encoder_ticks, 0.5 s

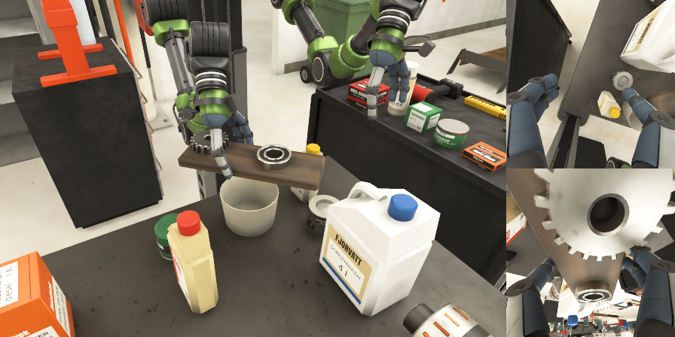R joints 5 37 117 -14 -111 -142, 628 -261 1186, 24 23 -94, -69 72 1, 93, tips 0 -57 146, 12 53 147, -12 53 147. L joints -11 61 84 32 -110 134, 718 56 1269, 20 5 -98, 29 -96 0, 95, tips 0 57 145, 12 -55 147, -12 -55 147. Torso joints 645. Camera 1165 -509 1601, -70 37 -61, 48 88 -1
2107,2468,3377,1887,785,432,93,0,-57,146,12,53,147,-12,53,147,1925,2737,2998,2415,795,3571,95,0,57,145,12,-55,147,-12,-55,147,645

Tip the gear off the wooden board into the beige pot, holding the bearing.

2042,2524,3269,1978,844,377,79,0,-22,144,12,26,146,-12,18,143,1794,2770,2888,2326,899,3606,95,0,56,146,12,-55,147,-12,-55,147,645
